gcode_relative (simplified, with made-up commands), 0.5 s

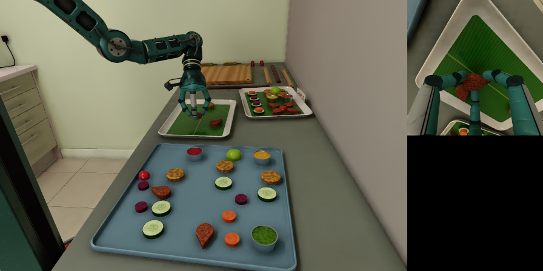R 522 35 53, -1 0 -100, 32 95 -1, 36, tips 0 -26 152, 23 13 152, -23 13 152. Base. Camera 287 -838 427, 25 85 -46, 95 -32 -6

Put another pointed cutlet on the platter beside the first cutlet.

G91 G1 X2.9 Y5.0 Z-8.9 A0.0 B0.0 C-0.5 S20.7
M100 (index) 0.9 1.4 0.5
M100 (middle) -0.2 -0.5 1.1
